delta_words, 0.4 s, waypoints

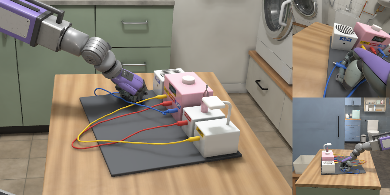R -19 670 1348, 1 94 34, 99 4 -14, 0, tips 17 37 103, 19 59 103, 7 34 83, -8 31 75, -17 31 66. Base. Camera 675, 2 44 90, 100 -4 0

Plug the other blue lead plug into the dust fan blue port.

R left 1 up 17 tipaway 1 cw 4 tipleft 4t501504499i500496498m500498493r500498494l501499493 B500500500
